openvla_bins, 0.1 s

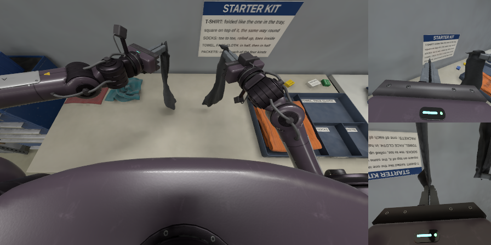R 156 -244 440, -30 -80 52, -95 27 -13, 2. L -85 -276 455, 56 -66 50, 83 50 -25, 3. Base. Head 0 63. Camera 714, 0 -45 -89

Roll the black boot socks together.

128 128 128 128 128 128 0 128 128 128 128 128 128 4 128 128 128 128 128
